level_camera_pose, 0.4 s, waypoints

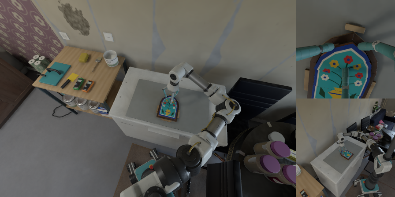R 175 887 479, 0 100 -6, 85 -3 -52, 54, tips 0 -32 200, 29 17 200, -30 17 200. Base. Camera 931, 0 88 47, 100 0 0
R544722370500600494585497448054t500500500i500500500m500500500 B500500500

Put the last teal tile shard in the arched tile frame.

R544722370501599485585491448039t500505499i495497499m507496499
